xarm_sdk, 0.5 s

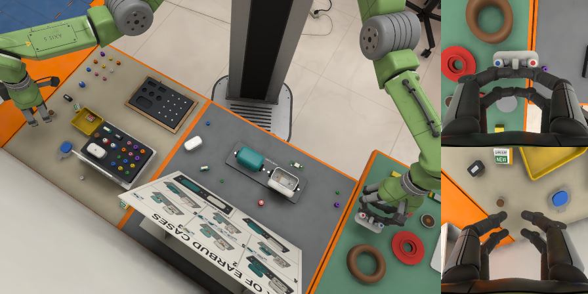R 432 -667 74, 13 -19 -97, 81 58 0, 22, tips 18 -19 146, 18 19 146, -18 19 147, -18 -19 147. L 604 317 64, 28 -13 -95, -42 -91 0, 4, tips 19 11 131, 18 -9 131, -18 -6 130, -18 6 130. Base. Camera 760 -78 853, -35 -4 -94, -12 99 0
right.set_servo_cartesian([432.2, -667.1, 74.4, -179.9, 13.4, 125.6])
right.set_gripper_position(150)
right.move_thumb(18.3, -19.2, 146.4)
right.move_index(18.4, 19.1, 146.4)
right.move_middle(-18.4, 18.8, 146.9)
right.move_ring(-18.4, -18.8, 146.8)
left.set_servo_cartesian([604.3, 317.1, 64.4, 179.9, -18.0, -24.9])
left.set_gripper_position(28)
left.move_thumb(18.8, 10.7, 131.1)
left.move_index(18.4, -9.4, 131.4)
left.move_middle(-18.4, -6.1, 129.6)
left.move_ring(-18.4, 6.2, 129.5)
base.move(0.0, 0.0, 0.0)

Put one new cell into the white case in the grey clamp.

right.set_servo_cartesian([416.9, -654.4, 50.3, -180.2, 13.1, 122.6])
right.set_gripper_position(151)
right.move_thumb(18.2, -19.3, 146.4)
right.move_index(18.4, 19.2, 146.4)
right.move_middle(-18.4, 18.0, 147.0)
right.move_ring(-18.4, -18.1, 146.9)
left.set_servo_cartesian([604.1, 317.2, 64.6, 179.8, -18.0, -24.9])
left.set_gripper_position(1)
left.move_thumb(18.7, 6.5, 128.2)
left.move_index(17.4, -2.4, 127.4)
left.move_middle(-18.4, -2.8, 127.6)
left.move_ring(-18.4, 2.9, 127.6)
base.move(0.1, 0.0, 0.0)
